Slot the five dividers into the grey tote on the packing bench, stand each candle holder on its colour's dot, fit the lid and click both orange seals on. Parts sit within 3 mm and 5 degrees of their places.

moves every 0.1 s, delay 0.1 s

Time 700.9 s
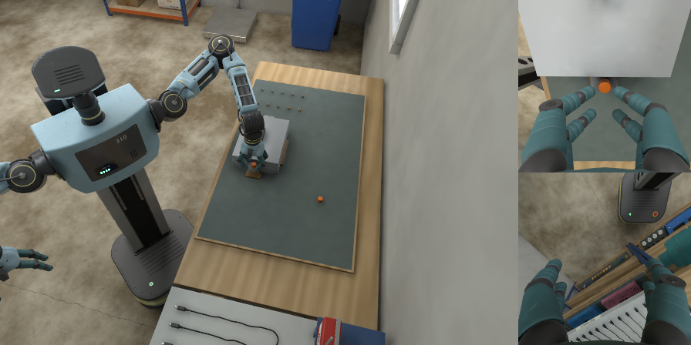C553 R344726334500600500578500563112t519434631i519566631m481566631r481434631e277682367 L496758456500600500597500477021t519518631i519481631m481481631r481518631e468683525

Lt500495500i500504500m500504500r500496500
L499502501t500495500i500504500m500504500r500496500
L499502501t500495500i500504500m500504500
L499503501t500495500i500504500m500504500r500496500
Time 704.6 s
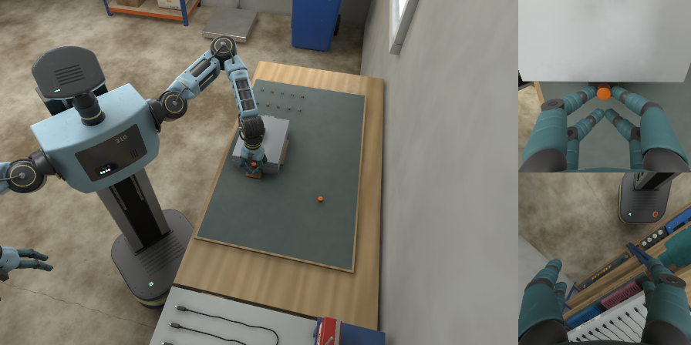C553 R344725334500600500578500563112t519434631i519566631m481566631r481434631e277682367 L496764456500600500597500477018t519516631i519482630m481493632r481507632e470684523

Lt500480491i500528487m500525483r500475483
Lt500479489i500530484m500527481r500473481
Lm500527482
L499498500t500482492i500526487m500523485r500477485
L498496500t500481491i500528485m500525483r500475483
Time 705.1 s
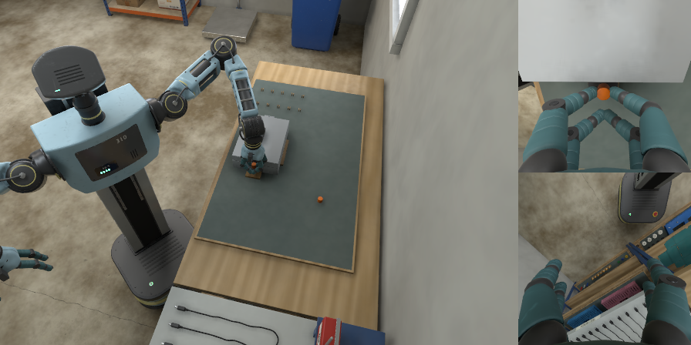C553 R344725334500600500578500563112t519434631i519566631m481566631r481434631e277682367 L496764456500600500597500477012t519512630i519484630m481495630r481505630e470684523

Lt500480490i500529484m500526482r500474482
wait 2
L499498501t500485493i500523489m500521487r500479487
L499500501t500495498i500508497m500507496r500493496
Lt500501500i500499500m500499500r500501500
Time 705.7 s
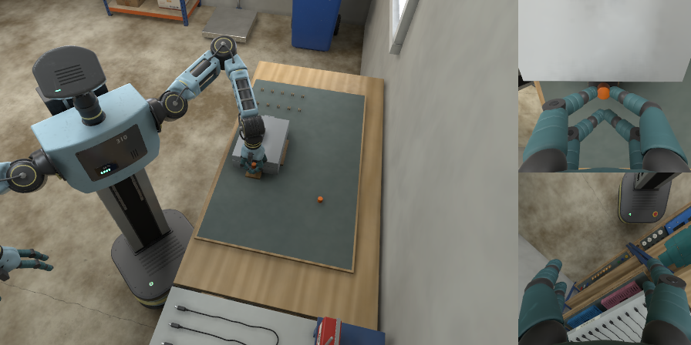C553 R345725334500600500578500563112t519434631i519566631m481566631r481434631e277682367 L496764456500600500597500477012t519513630i519484630m481495630r481505630e470684524

Lt500503500i500497500m500497500r500503500
Lt500505500i500495500m500495500r500505500
Lt500508500i500491500m500487500r500513500
Li500494501m500488501r500513501
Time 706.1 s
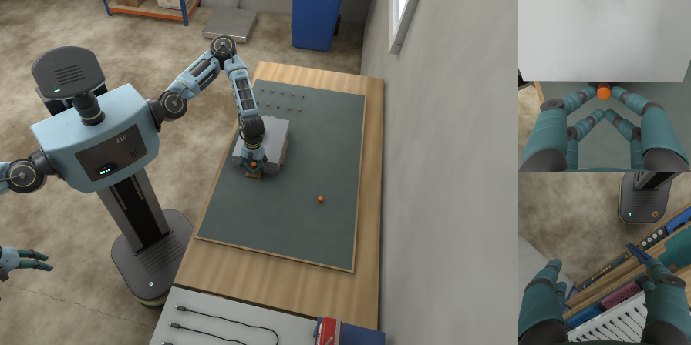C553 R344726334500600500578500563112t519434631i519566631m481566631r481434631e277682367 L496764456500600500597500477019t519516631i519481630m481492630r481508630e470684524

Lt500503501i500499501m500490501
L500497500i500503500
L501487499500502500500t500499500i500503500e498503503
L506477498500505500500
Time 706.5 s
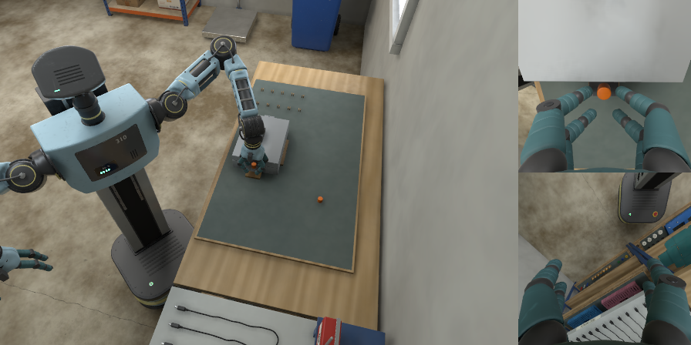C553 R344726334500600500578500563112t519434631i519566631m481566631r481434631e277682367 L496763456500600500597500477029t519522631i519477631m481480631r481520631e470684524

L515471495500511500500r500501500
L522472491500517500500t500501500i500499500m500498500r500502500
L528479488500521500500
L530487487500523500500
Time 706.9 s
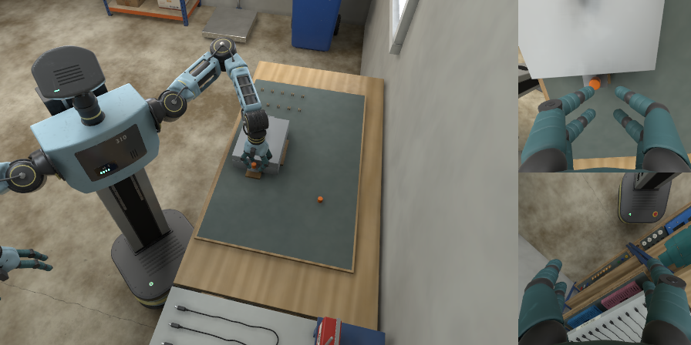C553 R344726334500600500578500563112t519434631i519566631m481566631r481434631e277682367 L501754454500600500593500463027t519522631i519478631m481478631r481522631e472687522

L530493488500523500500
L530496488500523500500
L529498488500523499500
L529500488500523499500
